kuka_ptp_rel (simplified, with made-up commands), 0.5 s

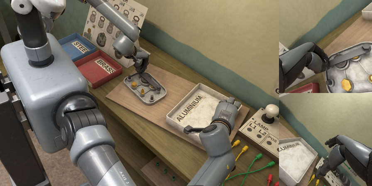R joints -16 85 -2 113 -56 10 128, 540 -288 196, 49 19 -85, 73 45 52, 96, tips 17 -13 122, 29 106 123, 6 107 125, -18 107 121. L joints 93 71 -108 117 -130 59 -81, 513 197 69, 0 1 -100, -96 -29 0, 8, tips 16 -34 124, 25 -58 125, 6 -59 124, -13 -42 57. Torso joints 767. Camera -60 -655 969, 39 58 -72, 84 -54 2

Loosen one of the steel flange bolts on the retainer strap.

R: PTP_REL {A1 -0.16, A2 0.23, A3 0.17, A4 0.15, A5 0.03, A6 -0.12, A7 0.16}
L: PTP_REL {A1 -4.00, A2 -15.56, A3 6.89, A4 -17.60, A5 18.86, A6 29.18, A7 35.69}
L: GRIP(0.0)
L: SET_thumb({thumb_x 1.0, thumb_y -3.0, thumb_z -1.5})
L: SET_index({index_x 0.0, index_y 1.4, index_z -0.5})
L: SET_middle({middle_x 0.0, middle_y 2.5, middle_z -1.3})
